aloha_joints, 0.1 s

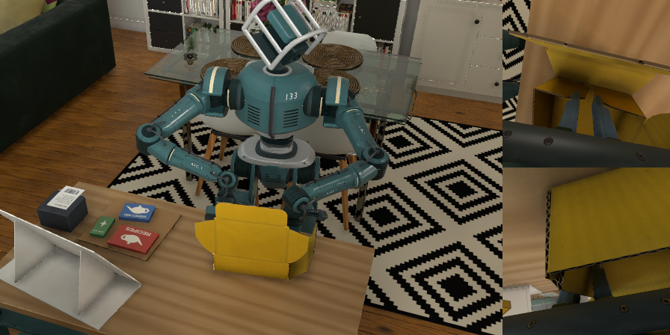R joints 79 34 -103 110 30 -73 93, 525 -105 45, 68 0 -74, 1 100 0, 16. L joints 80 25 -85 76 88 -94 -40, 510 122 73, -14 -1 -99, 99 -2 -14, 19. Torso joints 419. Base. Camera 1765 191 1252, -81 -13 -58, -17 99 1
[1.404, 0.441, -1.484, 1.329, 1.538, -1.633, -0.707, 0.18, 1.373, 0.589, -1.791, 1.919, 0.525, -1.267, 1.617, 0.15, 0.419, 0.000, 0.000, 0.000]

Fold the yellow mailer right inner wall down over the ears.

[1.397, 0.437, -1.489, 1.321, 1.534, -1.627, -0.710, 0.18, 1.372, 0.582, -1.793, 1.908, 0.527, -1.275, 1.618, 0.08, 0.418, 0.000, 0.000, 0.000]
